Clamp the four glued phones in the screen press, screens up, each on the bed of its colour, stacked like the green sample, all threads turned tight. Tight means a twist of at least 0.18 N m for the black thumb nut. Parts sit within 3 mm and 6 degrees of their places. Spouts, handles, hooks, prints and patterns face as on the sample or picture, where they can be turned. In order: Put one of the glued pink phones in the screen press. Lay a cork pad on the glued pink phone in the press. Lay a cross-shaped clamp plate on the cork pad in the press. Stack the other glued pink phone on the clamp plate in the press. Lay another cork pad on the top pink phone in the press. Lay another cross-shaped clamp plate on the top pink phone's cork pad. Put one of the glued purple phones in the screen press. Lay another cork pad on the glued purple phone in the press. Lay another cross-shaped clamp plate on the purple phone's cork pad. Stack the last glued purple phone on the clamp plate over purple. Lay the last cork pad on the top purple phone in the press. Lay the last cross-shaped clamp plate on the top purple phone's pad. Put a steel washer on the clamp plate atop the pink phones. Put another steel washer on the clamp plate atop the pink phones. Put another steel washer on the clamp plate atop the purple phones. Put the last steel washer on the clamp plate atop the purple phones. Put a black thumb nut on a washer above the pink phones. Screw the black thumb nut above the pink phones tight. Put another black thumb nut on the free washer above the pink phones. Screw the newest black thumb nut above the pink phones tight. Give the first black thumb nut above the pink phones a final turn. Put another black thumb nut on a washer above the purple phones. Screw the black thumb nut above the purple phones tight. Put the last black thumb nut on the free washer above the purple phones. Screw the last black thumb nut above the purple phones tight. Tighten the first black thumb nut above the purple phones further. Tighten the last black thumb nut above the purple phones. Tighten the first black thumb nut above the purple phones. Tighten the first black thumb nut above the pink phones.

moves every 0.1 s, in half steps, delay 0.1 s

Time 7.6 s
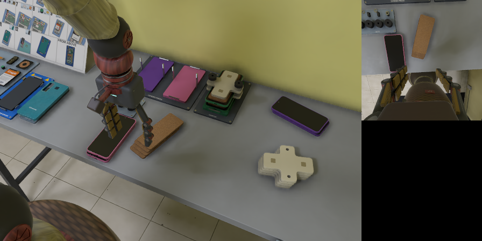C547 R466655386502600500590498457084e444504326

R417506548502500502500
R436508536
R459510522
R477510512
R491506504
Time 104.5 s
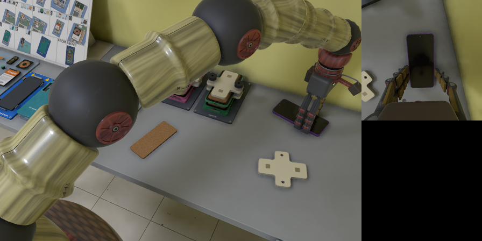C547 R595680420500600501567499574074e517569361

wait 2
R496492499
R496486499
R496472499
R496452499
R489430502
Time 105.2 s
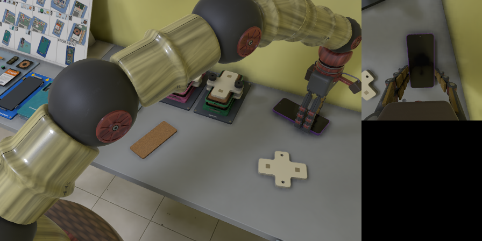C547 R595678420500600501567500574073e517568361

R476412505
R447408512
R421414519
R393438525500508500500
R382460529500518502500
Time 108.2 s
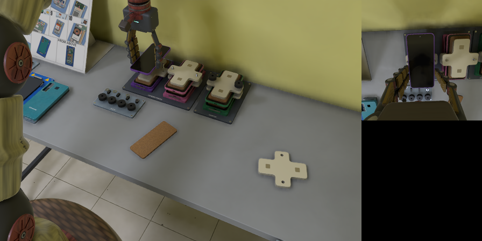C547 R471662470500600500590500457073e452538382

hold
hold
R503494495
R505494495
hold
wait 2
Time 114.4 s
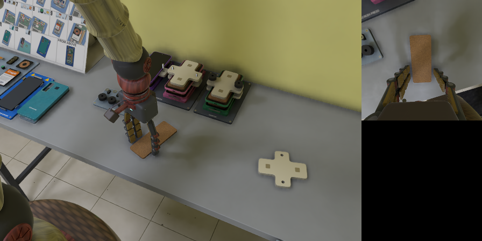C547 R474680399500600500574500432068e455520352

hold
hold
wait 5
R500498500
hold
hold
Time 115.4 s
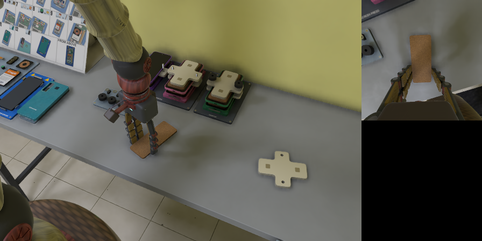C547 R474680399500600500574500432057e455520352

hold
R500494498
R500486498
R500470498
R500454500
R500434510
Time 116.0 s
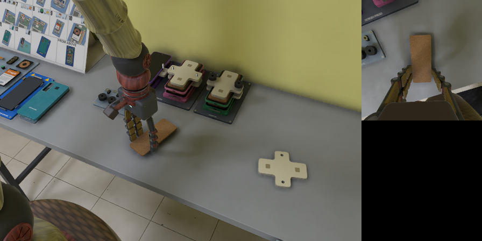C547 R474677400501600501574500432057e454518350

R499420526
R500422559500494500500
R499436587500488502500
R500462612500482502500
R498482622500480500500
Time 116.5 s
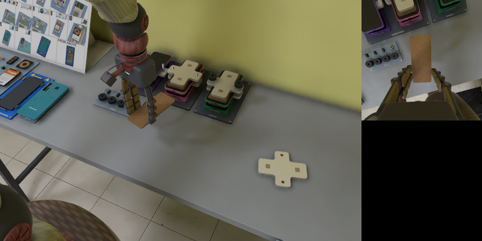C547 R473660413500600501577500436057e450513346

R498496622500478500500
R496496622500478500500
R498496622502478500500
R498496622502480500500
R499498616504486501500
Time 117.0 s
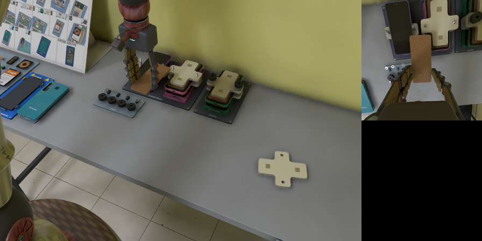C547 R472659441500600499587499450057e451522364

R499500608504492501500
R498502589
R498504569502498498500
R500508541
R498510518
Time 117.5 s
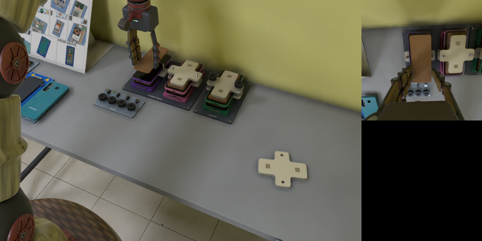C547 R471660468500600499590500457057e452535380

R501506504
hold
hold
hold
R499502496
R497510493
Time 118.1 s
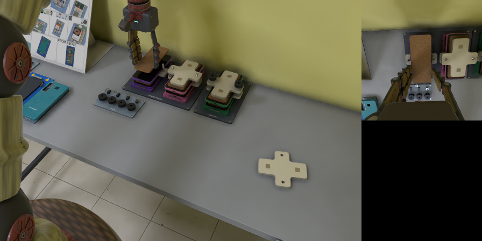C547 R471662470500600500590500457057e452538382

R497522493
R499528496
R500526498
R500516498502500500510
R501504496
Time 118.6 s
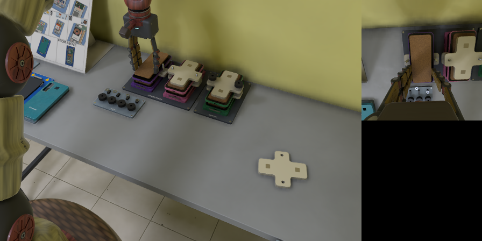C547 R471668469500600500590500457057e452540383

hold
hold
hold
hold
hold
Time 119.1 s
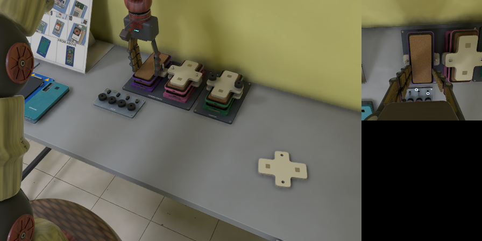C547 R471669469500600501590500457066e452540383

hold
hold
R500486498
R503476495
R511458486
R525452468
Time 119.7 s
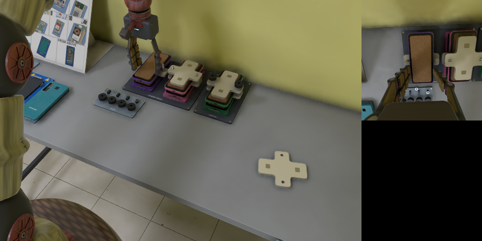C547 R471667469500600501590500457067e452539383

R548456444500504500500
R569472422498510502491
R582486408498522502500
R587496403500532500500
R587502401500542500500
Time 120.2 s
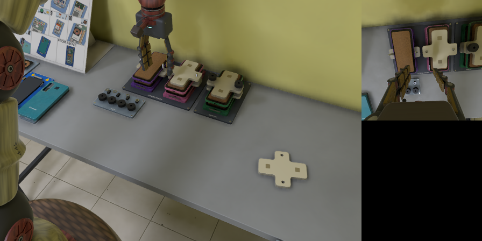C547 R484659455500600501587501451067e458530372

R587502401498546500500
R587504401498550500500
R587508401498554498500
R587506401498556498500
R587508401498556500500
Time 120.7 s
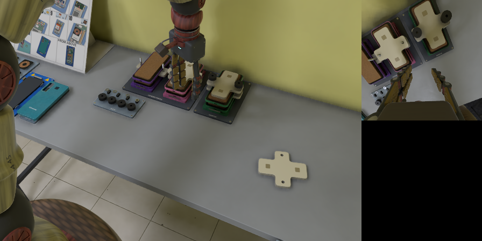C547 R506661431500600501560501420058e468525360

R587506401500556500500
R587508401498556500500
R587506401498554498500
R587508403498550498500
R587510403498546500500
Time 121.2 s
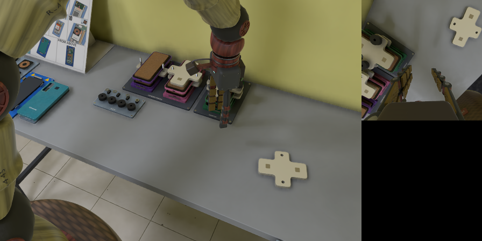C547 R528663408500600501516501401058e478523349

R586510405498540500500
R581514410498530500500
R572518419500520498500
R553524437498512498500
R537526457498504498500
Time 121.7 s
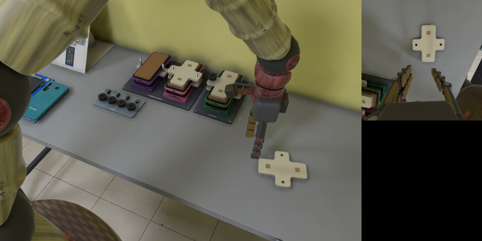C547 R548667387499600501486501401058e490525340

R518524479
R506516493
R498506500
hold
hold
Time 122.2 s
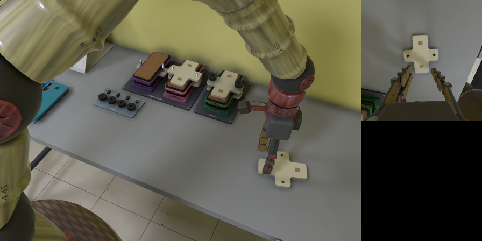C547 R555673379500600501483501401058e494528339

hold
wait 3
R494496501
hold
hold
hold
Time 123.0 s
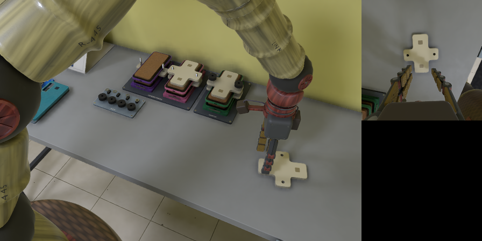C547 R554673379500600501483501401058e494528339

R498504500
R498512500
R498522500
R498526500
R498522500
R498514500
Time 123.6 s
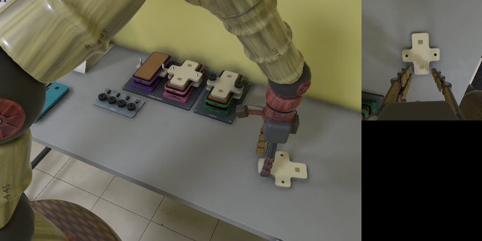C547 R555677380500600500483500401058e496531340

hold
hold
hold
R498496500500500500485
hold
hold
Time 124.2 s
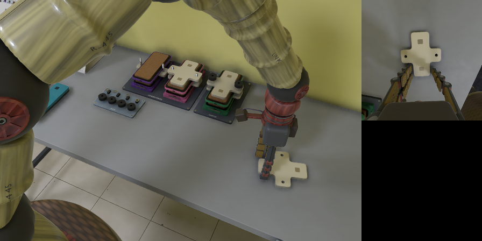C547 R555679380500600500483500401058e497532341

hold
hold
hold
hold
hold
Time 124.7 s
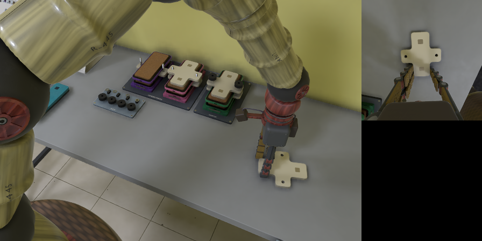C547 R555679380500600500483500401047e497532341

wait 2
R498492500
R498486500
R498470500
R496454501
R488430510
R477418522
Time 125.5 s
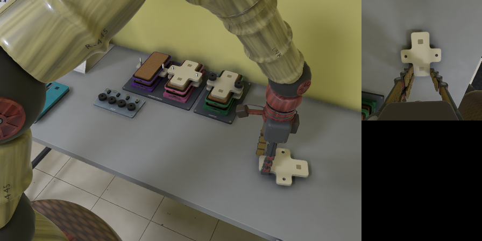C547 R555675380500600501483501401047e495529339

R454420546500490500500
R433436568500478500500
R418462583500468500500
R412484590500462500500
R410496592500456502500
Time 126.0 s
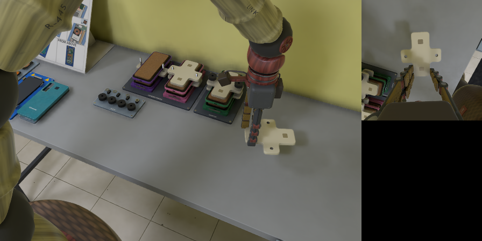C547 R542659392501600501496501400047e482521341

R410498592500452502500
R410498592502450502500
R410498592502448500500
R410496592502446500500
R410496592502444500500
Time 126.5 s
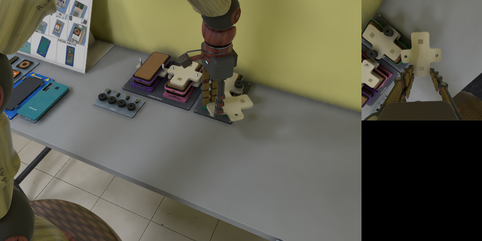C547 R520659415501600500536500407047e472521351

R410498592502446502500
R410498590502448502500
R412498590502450500500
R412496590502452500500
R412498590502456500500
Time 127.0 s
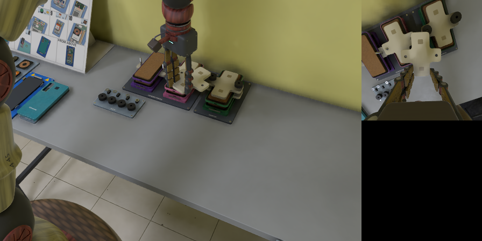C547 R497658438501600500573499432047e463525363

R414498591502462502500
R420500584502472502500
R428500575502482502500
R441504558
R457506542
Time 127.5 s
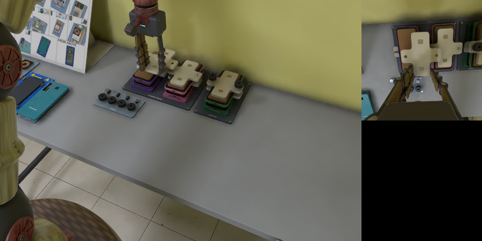C547 R476659460500600499590500456047e454532375

R477508522
R492508509502500500500
hold
hold
hold
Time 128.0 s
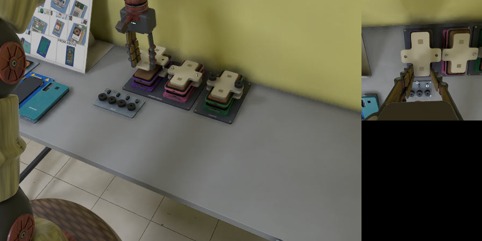C547 R470661467500600500590500457047e451536379

hold
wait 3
R503496496
R503496495
hold
hold
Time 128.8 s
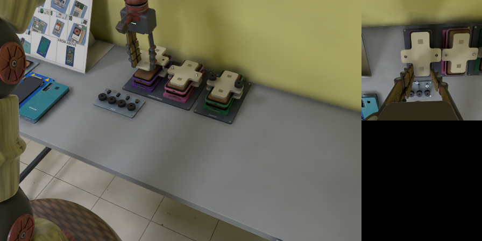C547 R470661466500600500590500457047e451536379

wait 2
R497500495
R497504495
R497508495
R499508496
R501508496
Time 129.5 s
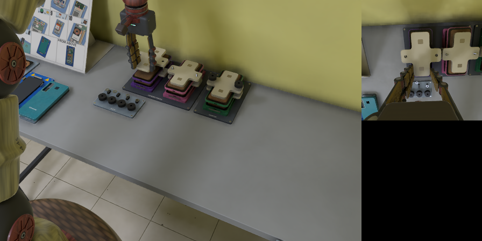C547 R469663466500600500590500457047e451536380

R501508496
R501508496
R501508496
R500508498
R500506498
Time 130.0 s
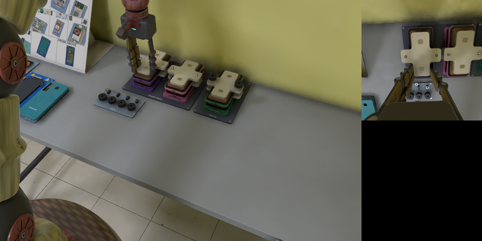C547 R469666466500600500590500457047e451537380

hold
hold
R500496498500500500510
hold
hold
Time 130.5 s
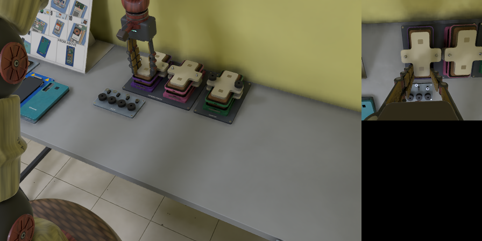C547 R469667466500600500590500457047e451538381

hold
hold
hold
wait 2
R501488496
R501476496
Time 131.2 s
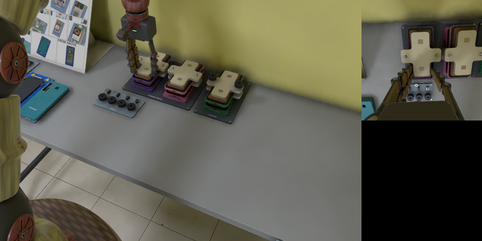C547 R469667466500600500590500457057e451538381

R499454494
R497442485
R490452457500506500500
R484474425500510500460
R479492404500514500460
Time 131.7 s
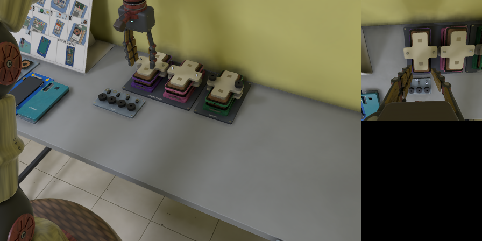C547 R469659464500600501590500457057e450531376

R480500406500518500460
R484526427500518500500
R489554453498516500460
R495570476498510502500
R498568489
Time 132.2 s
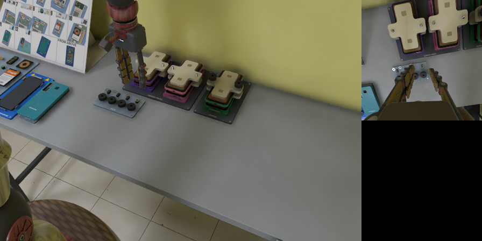C547 R465662444501600501583500444041e448525366

R501548496
R501526496
R501508496
hold
hold
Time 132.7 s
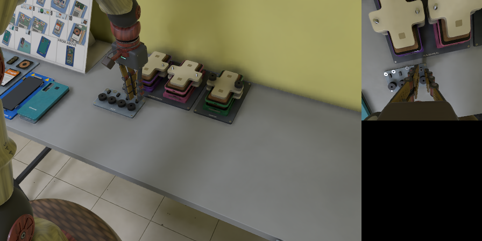C547 R464674443500600500582500442016e449530371

hold
hold
R500500498
R498506498
R498510498
R500512498
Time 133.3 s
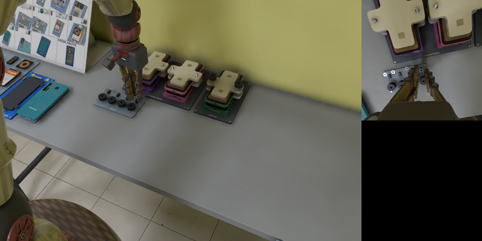C547 R464675443500600500582500442016e449530371

R500510498
R501508496
R500502498
hold
R500496498500500500493
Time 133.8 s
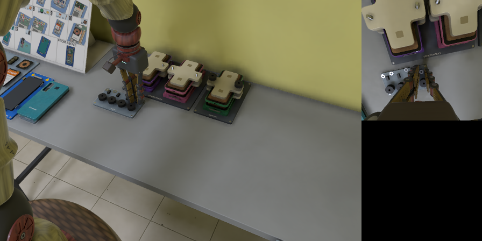C547 R464678443500600500582500442016e450532373

hold
hold
hold
hold
hold
hold
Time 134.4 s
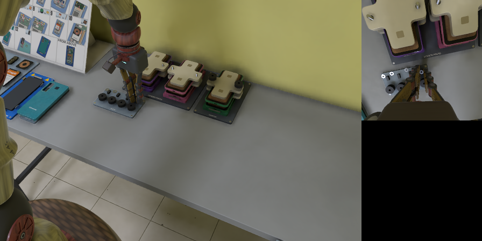C547 R464678443500600500582500442009e449532373

hold
R501488496
R501474496
R501448496
R502428498
R512420502
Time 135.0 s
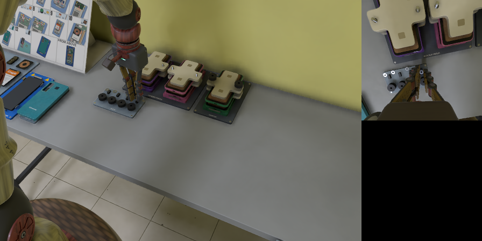C547 R464674443500600500582500442009e449530371

R525424507500498500500
R554448517500494500500
R579476524500490500500
R595496525500488500500
R596498528500486500500
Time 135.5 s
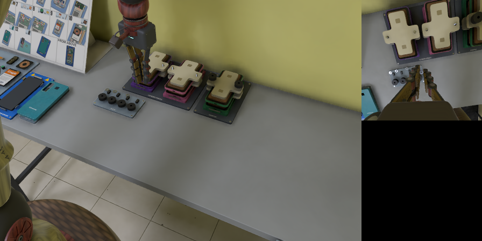C547 R474659446500600501584500445009e452525367

R594496527500486498500
R593496527500488498500
R593496527500490498500
R593498525500492498500
R587502524
